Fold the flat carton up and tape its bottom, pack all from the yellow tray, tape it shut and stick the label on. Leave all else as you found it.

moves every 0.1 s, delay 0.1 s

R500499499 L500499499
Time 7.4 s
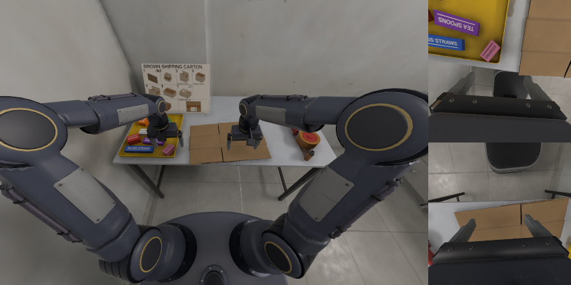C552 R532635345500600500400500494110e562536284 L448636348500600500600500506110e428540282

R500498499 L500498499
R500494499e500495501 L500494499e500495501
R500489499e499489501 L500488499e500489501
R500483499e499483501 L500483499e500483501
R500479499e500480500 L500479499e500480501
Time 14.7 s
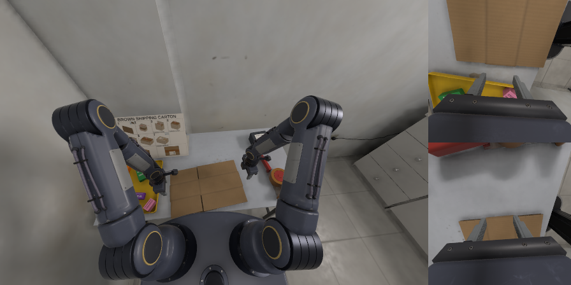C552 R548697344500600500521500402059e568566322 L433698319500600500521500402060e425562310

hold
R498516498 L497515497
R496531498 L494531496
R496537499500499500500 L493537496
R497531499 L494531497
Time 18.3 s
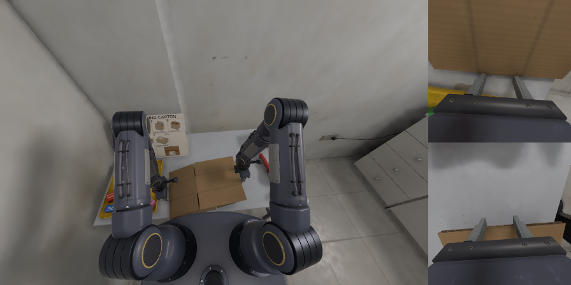C552 R541703342507600501521500402059e551569326 L432717318504600501522500402060e437581326

R480471495499500505500 L504499500501500497500
R478472495500500504500 L505499500501500496500
R475474495 L506498501501500494500
R474476495500500503500 L507497502501500493500
R472478495 L509497504502501491500
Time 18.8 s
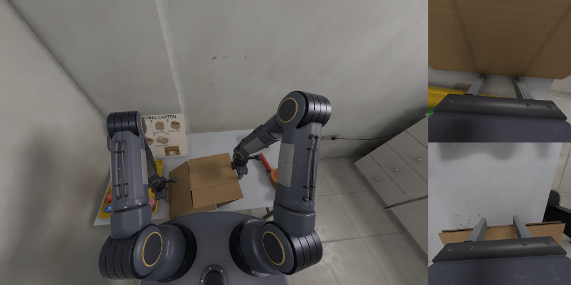C552 R535691341502600500521500402059e556560319 L431717318506600501522500402060e432581325

R472481495500501502500 L509497506502501491500e455500483
R476485495 L506497507503501491500
R481490496 L505497505503500490500e477503490
R483493497500501500500 L504497503502500489500e491503497
R481493497 L504497502502501488500e498504501
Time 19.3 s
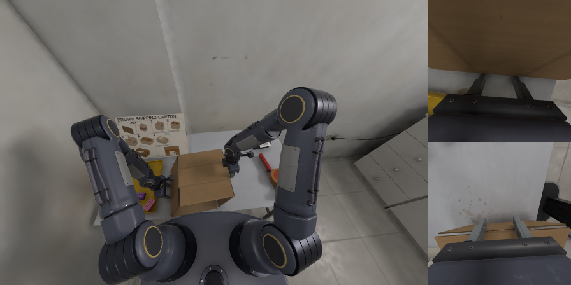C552 R521681339500600500520500402059e553554314 L434716321522597505520500402060e414581318

R475492496 L504498503503501485500
R471493495500501501500 L503498504503501484500
R468495495 L503497505503501484500
R470498496500501500500 L503495505503501484500
R475500497500501500500 L503492505503501483500
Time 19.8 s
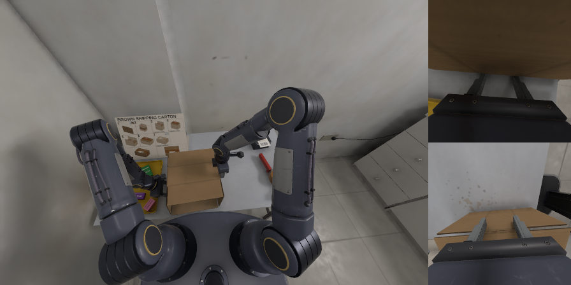C552 R508677337500600500518500402059e545554313 L436715323546588509518500402060e410585318

R478502498500501500500 L504488505503501482500
R480504499500501500500 L505485505503501482500
R481505499500502500500 L506481506503501482500
R483505500 L507477506503501483500
R485506500501501501500 L509472507502501484500
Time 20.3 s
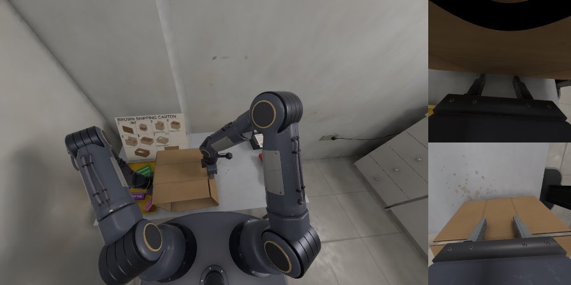C552 R496679336501600500516500401059e536557314 L437709326571569512516500401060e404591315

R487507501501501501500 L511468507502501486500
R497503501 L508484505501501494500
R511497502 L501511501500501504500
R521493502 L497527500499500511500
R525492502 L497527499498500515500
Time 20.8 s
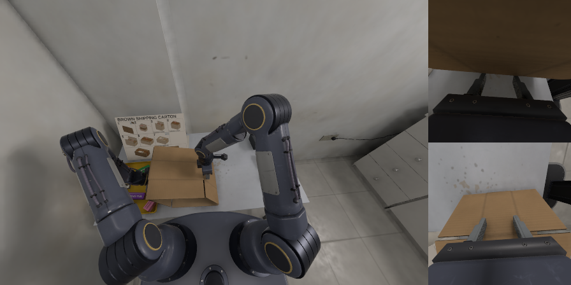C552 R493681337500600500514500401059e533558315 L440702329581558511514500401060e403591314

R526493502 L498522499498500518500
R528494502 L499518499498500519500
R530496503 L500514499498500518500
R531497503 L502510499498500517500
R533499503 L502505499498500515500
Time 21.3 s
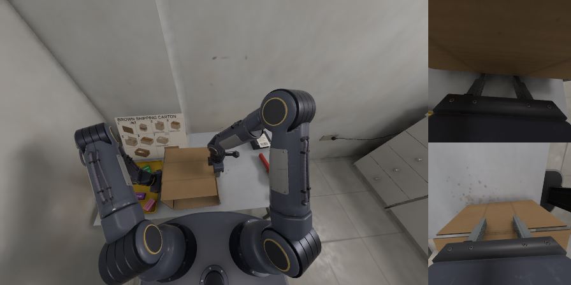C552 R506678339500600500514500401059e544555314 L439714329560579509514500401060e411589319

R534502503 L502502499499500511500
R533504503 L502500499499500508500
R532504503 L502500500499500507500
R524503502 L502500500500500505500
R512501500 L501500499
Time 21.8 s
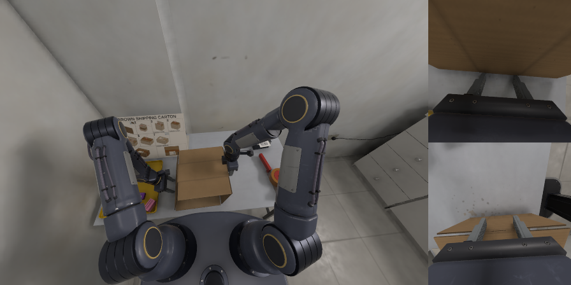C552 R523679341500600500514500401059e555554314 L440715329544590506514500401060e418585321

hold
hold
R503500500 L498497499
R519500502 L489486498
R535499504500501501500 L480474497500500502500
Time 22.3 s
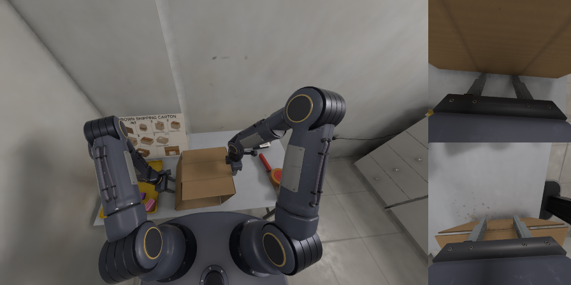C552 R526679341500600500514500401059e557554314 L439715329542591506514500401060e419584321

R537499503499506505500 L481475499505499509500
R529500502498511509503 L487483501509498516503e485474477
R516501501497514511500 L492491500507498516500e480483479
R505501499496516513500 L495493499503498511500e488490487
R500501499495516513500 L498494500502498508500e501493496
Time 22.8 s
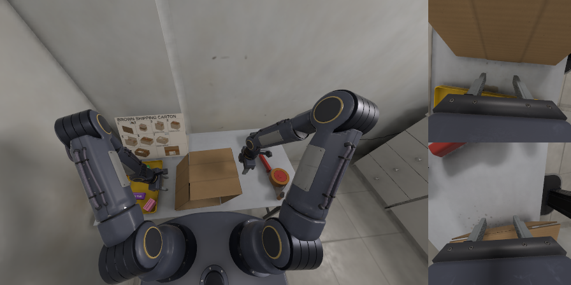C552 R541679344489599498501498400059e574556311 L431705329525596515515511402060e414571312

R500501499493517514500 L500497498500498506500e489499492
R500502498490519516500 L503498497497498502500
R499502497488521517503 L501493497494497498500
R499503497484522518500 L499489498493496494500
R499504497481522519500 L501490497491494489503
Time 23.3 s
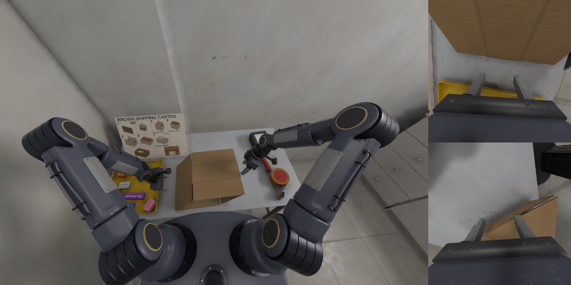C552 R541680343464593492474482405065e591564310 L431704329517598514518510402063e398573301

R501506499479523520500 L506493498488488482500
R501508499477523520503 L508492499486482477504
R501510499477520520500 L508491499486479476500
R501512500476519520500 L507492499485478476505
R501514501476518520500 L506493499484479477500
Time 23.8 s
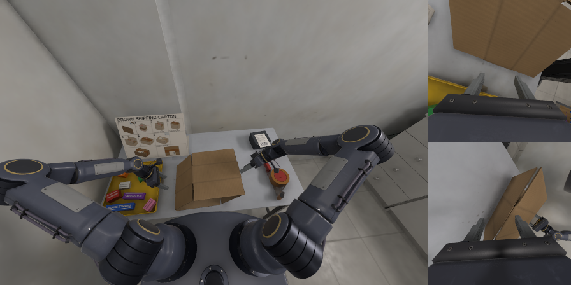C552 R541684343430570483454438437068e608584311 L433699328543590501538483409067e377590282

R501516501474518521500 L506493499483478477500
R502516501474515522500 L506492500482479478500
R502514501477512521500 L506492500481479479500
R501509501486507513500 L505493501480480479500
R500503500495503505500 L504493501480481479500
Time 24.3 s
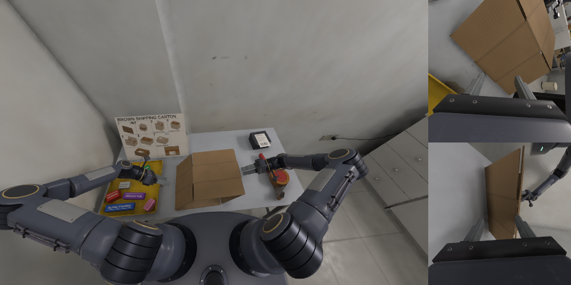C552 R542692344404525485476403492068e615613311 L436694328579562501552435444068e370606272

R499499499 L504492501479482478500
L505492500478483479500
L507493501477486479500
L508494501479489481500
L506496501487494488500
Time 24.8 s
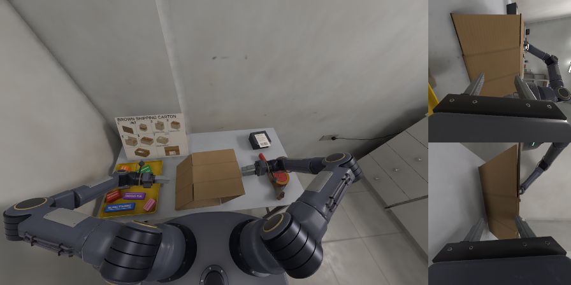C552 R542693344403520487480402497068e615616311 L439691329595530511531405491068e369619268

hold
hold
L500499499
R499501499 L502499499
R496504499500500501500 L513501501500500499500
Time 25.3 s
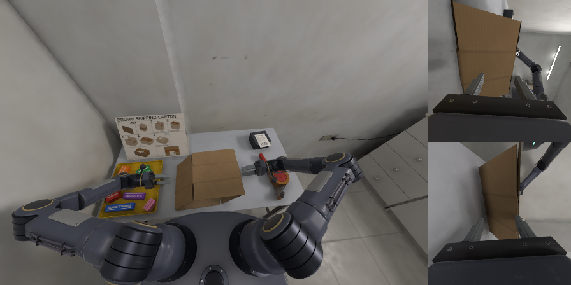C552 R542693344403521487480402497068e615616311 L440690330597521514520402503068e369622268

R493508498500500502500 L525503503501500498500e503515505
R491509498500500502500 L531504503501500498500
R489508497499500502500 L530503503500500498500
R484502497499500502500 L520500502500500498500
R479496497500500502500 L509497501500500498500
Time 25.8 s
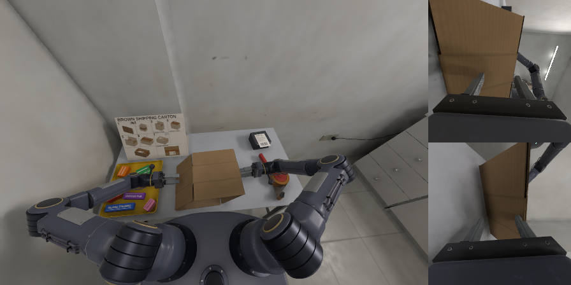C552 R537697343402517486483402498068e614621312 L453692332598517513517401503068e370628271

R477490496500500503500 L499495499501500497500
R477487496500500504500 L492494498501500496503
R476486496500500504500 L490494497501500495503
R476487496499500504500 L489494497501500495503
R475489496499500504500 L489495497501500496500
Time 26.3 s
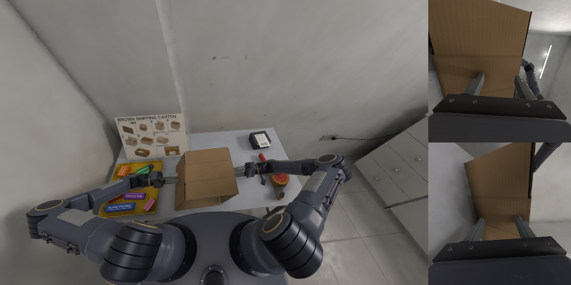C552 R526692342402511486489401498068e613622314 L450689331598511514511401501070e370630270

R474491496500500504500 L488497497500500496500
R474492496500500504500 L488498497500500495500
R475494496500500504500 L488499497501500495500
R475495496499500504500 L488499497501500496500
R476495496499500504500 L489499498500500496500
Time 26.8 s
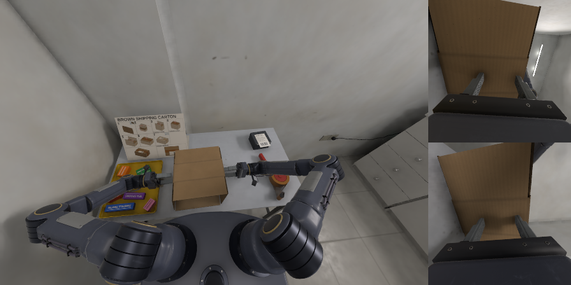C552 R514688340401504486496400499068e610626316 L444687330599504514504400500070e370632267

R483497497 L496499499
R490496498499500500500 L503497500499500499500
R495482500491501499500 L507483503491501499500
R498468501481502498500 L510468507481503498500
R505465499476505498500 L517465512476506497500
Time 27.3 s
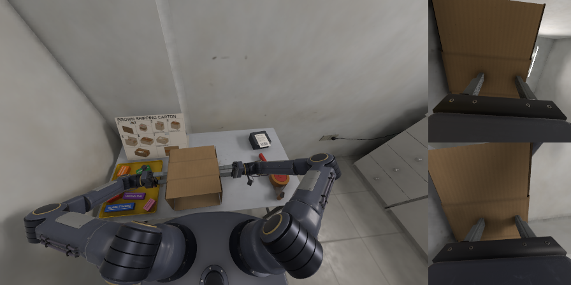C552 R507683340401500488499400509068e608627317 L441683331599500514499400509071e370631267

R512471497474507498500 L523470516474508498500
R515478496474509499500 L527477518474510499500
R515482496474509500500 L528481518474510499500
R515486496474509501500 L528486517475510500500
R515489495474509502500 L528489516475510501500e520496538
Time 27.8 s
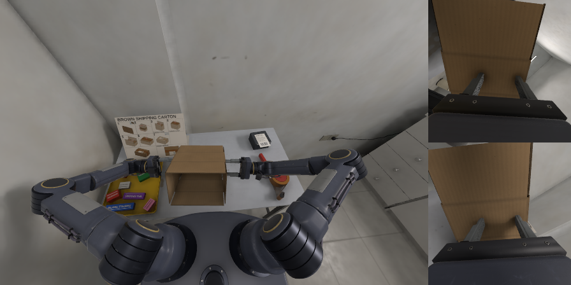C552 R516671339400500502502415553068e615611311 L449671340600501499501415553071e374618284

R515493495474509502500 L530492516474510502500
R515497495474509503500 L530496516474510503500
R515500494474509504500 L531500515474510504500
R515504494474509505500 L532504514474510505500
R514509494474509506500 L532508513475510505500
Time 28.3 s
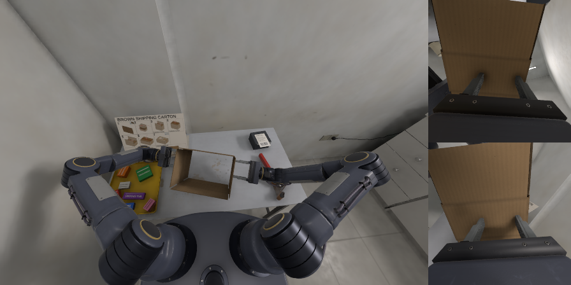C552 R526669337402500520517449584068e620604303 L461669350598501481517449585071e385616303

R513514494475509507500 L531513511475509506500
R509520495474507508500 L526519508475507507500
R505523497476505508500 L520523504477505507500
R500522499482502506500 L513522501482503505500
R496517500489501504500 L509516498489501503500
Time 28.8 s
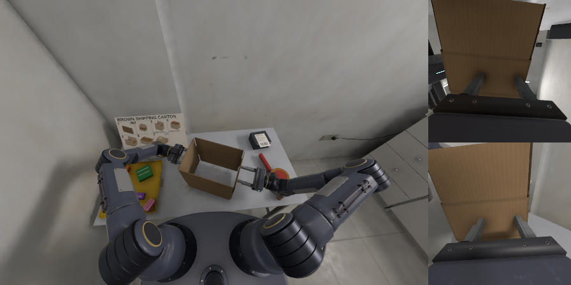C552 R534679335405500532532492594068e623609300 L471679356595500468532493594071e401624318

R494509500494500502500 L506509497
L506503497499500500500
hold
hold
R510501494 L490499503
R523498490499499498484 L475496508502500500500
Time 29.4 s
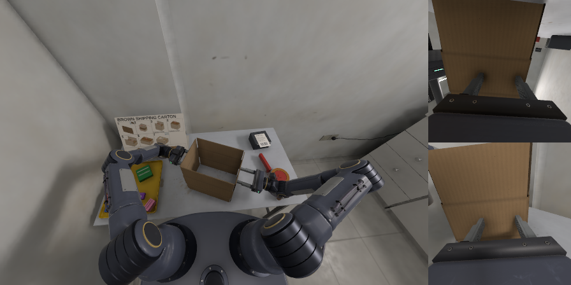C552 R534682335406499533533500594068e622613302 L471683356595500468532500595071e405628319

R522486493497499489500 L467480511512502505500
R510473497495499479462 L471463510523504509507
R502464494492498473500 L479453506530506511500
R501461488489498471462 L486452502531508511513
R502460481488498472500 L494455498531510512500e495436486
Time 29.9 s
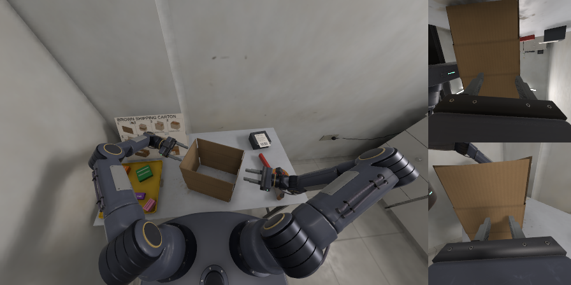C553 R541673332408526530531499595033e618585297 L458670360592520466538479590071e400612317

R504460475490499475482 L500461495530511513513e499440483
R506458473493501479500 L506465493529512514500
R507459474496503484500 L509468492528514514505
R505474484499503492500 L512473491527515515500
L515475490526515516505
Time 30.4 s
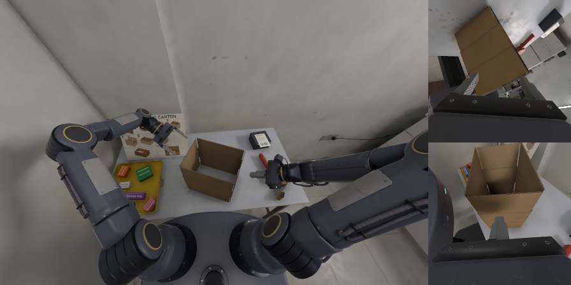C552 R543654321426564523531501595000e591542273 L458651359577555468561451562094e401580308

L517479490524516517500
R500500500500499500500 L517482488522517518506
R500499499 L517485486521519518500
L516488484520520519505
L514493482517520521500
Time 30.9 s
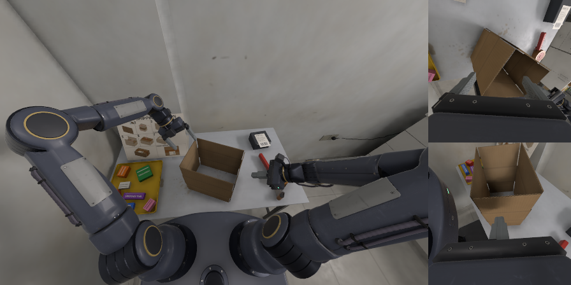C552 R544650319430567524532500595000e588540269 L467640353543589483590459512105e412557297

L512498481515521522500
L510505479512520520500
L507510478509518518500
L504508484505511511500
L501502494502504504500
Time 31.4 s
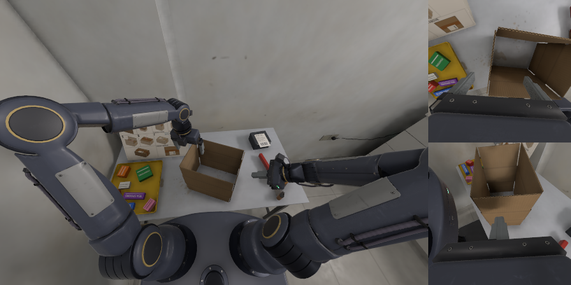C552 R544650319430567524532500595000e588540270 L473640345507600498596493474110e424546292

L499500499
hold
R497500499 L500502499
R487505503 L503516498e500507511
R476511508 L507530497
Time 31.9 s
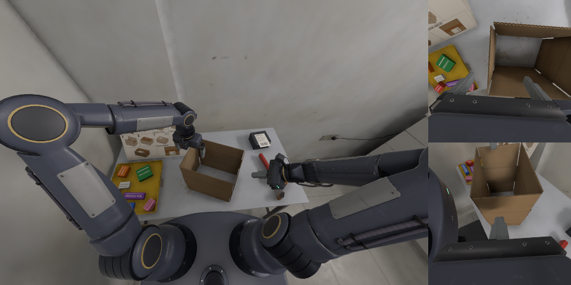C552 R544650319430567524532500595000e588540270 L474641342500600500595500467110e426546292

R472512511 L511532496
R471509510 L515524494
R472506508 L518514492
R472507508 L520507491
R474511508 L520504492
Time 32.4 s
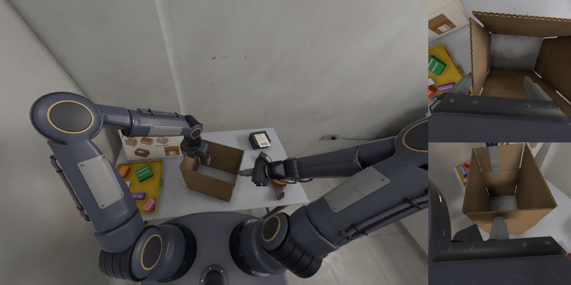C552 R529655324430567524532500595000e592545282 L480655340500600500595500468110e430551301

R476515508 L519505492
R483519505 L521508492
R490523502 L524513491
R498521500 L524518491
R502517499 L521522492
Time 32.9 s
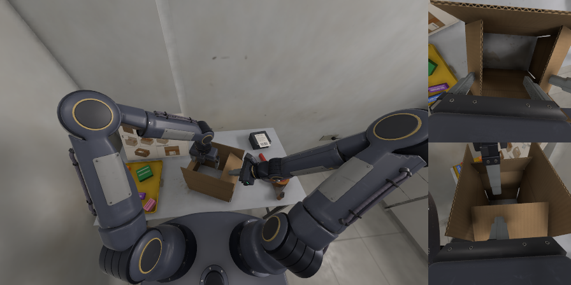C552 R520662327430567524532500595000e597557296 L490658337499600500595501468110e438552305

R503512499 L515526493
R505505499500501500500 L509527495
R517492496502501504500e503491485 L505519497
R531481493503501508510
R534476497504500511508
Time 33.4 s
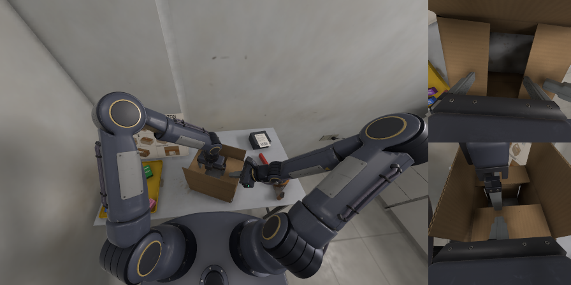C552 R522666327428564525533500594000e600560297 L498670334499600500595501468110e447557311

R532478506504499512523
R527481523504499512500
R520485537504500512540
R517487545505500512500
R517488545505500512500
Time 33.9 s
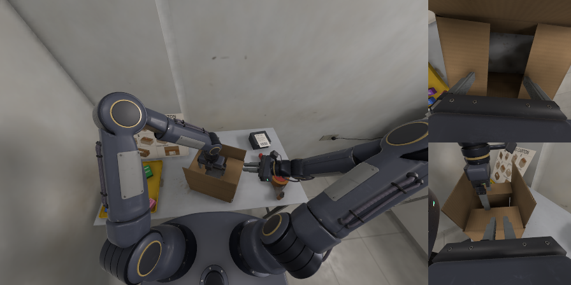C552 R537656335416546529533500595023e602558290 L498671334500600500595500468110e447557312

R512492531503500509500
R504497511
R499498501 L499501498
hold
hold
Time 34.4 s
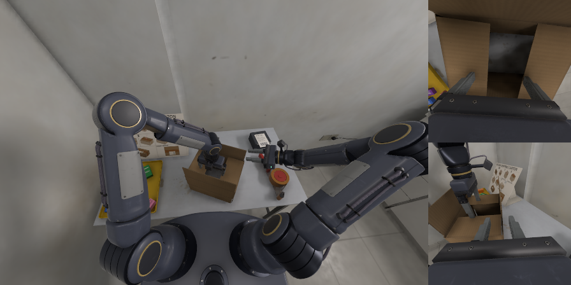C552 R542653348411534530532501595040e605564295 L498671334500600500595500468110e446557311

hold
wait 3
R490499504500499500485
R480499508500498500472
R475499509
R476499507501500500467
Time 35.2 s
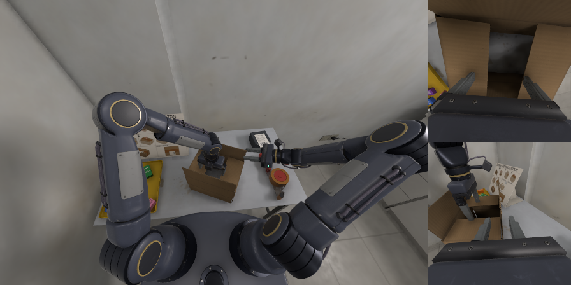C552 R538653350411534529531501595033e604564297 L498671334500600500595500468110e446557311

R485500504
hold
R498499499
R498499498501500499500
R497500495507500497500
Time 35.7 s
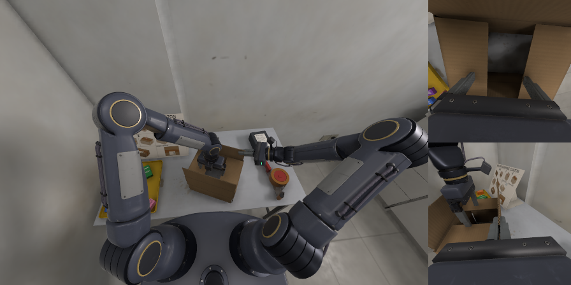C552 R532653352410534529531500595003e603565300 L498671334499600500595501467110e446557311

R496501491513500495500
R495501488517500494500
R495502488517500493500
R495503488517500493500
R495504488517500493500
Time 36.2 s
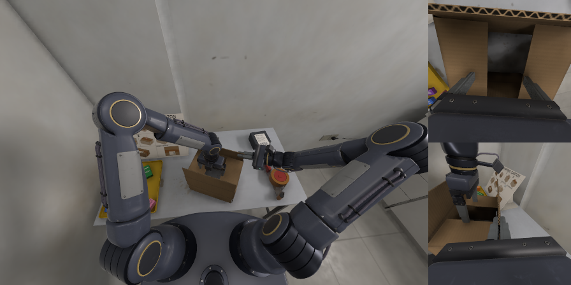C552 R531653349413533536530479593003e606566296 L498671334499600500594501467110e446557311

R495504489518500493500
R496505489518500493500
R496506490518500493500
R496506490518500494500
R496507490518500494500
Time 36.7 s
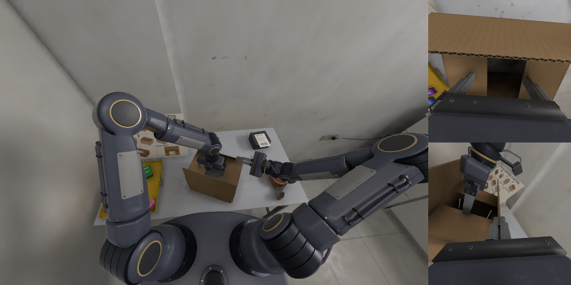C552 R529655344417528547526445579003e613572294 L498671334500600500594500467110e446557312

R496508491518499494500e515526500
R496508492518499494500
R497508492517500494500 L500497500e496502502
R497505495511500496500 L500480500
R498502497 L500461499
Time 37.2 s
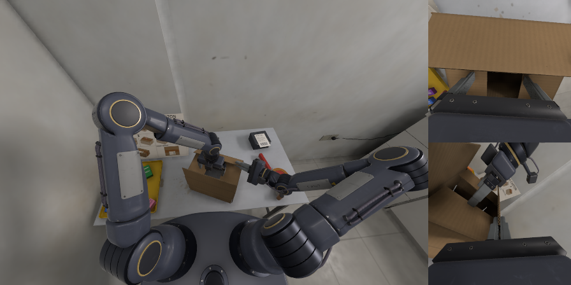C552 R528659340419521555520422560003e620585294 L498671334500600500594501467110e446557312

L499450499
L498450499500498500500
L499458498501491501500
L500470496502482502496
L501481492504473502500
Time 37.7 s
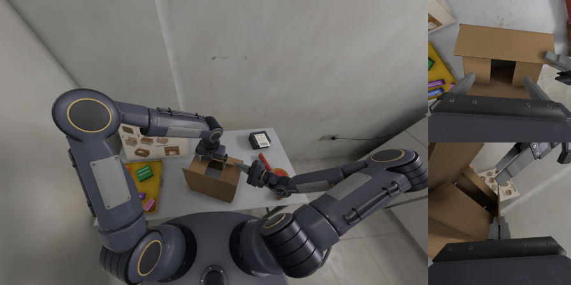C552 R527660339419520556518418555003e621586294 L498648334500600501596501472110e440548301

L502489487505469503493
L502495484506469503500e512490485
L502495482508469503497e513490485
L500496481509470503500e514490483
L499495480510471503500e514490481
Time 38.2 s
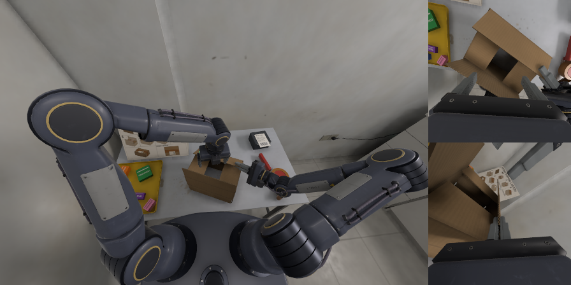C552 R527660339419520556518418555003e620586294 L499642329493599508598505520100e445542292

L499496480511471502500
L499499483510474500500
L499516492506483499500
L501532503
L504530515
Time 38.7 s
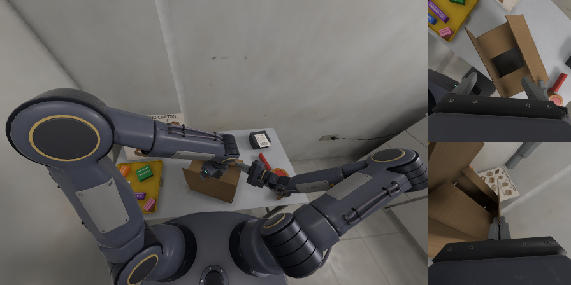C552 R527660339420520556518418555003e620586295 L499643320483597519575500566100e453538285

L507516523500500500495
L509509528
L509509529501500500481
L509514527
R498500498500498500519 L508519524501501499500
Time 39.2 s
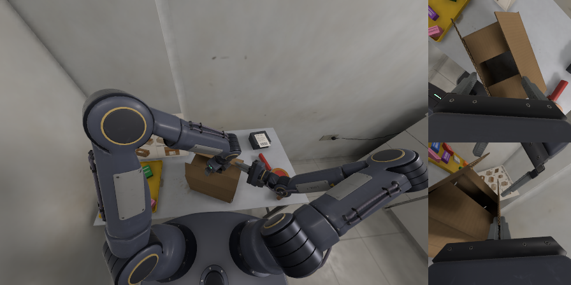C552 R528660340420520557518418554003e620586294 L503653331482597518574501568101e461544295

R497499497500498500500 L506513514
R497499496
hold
L499502501
hold
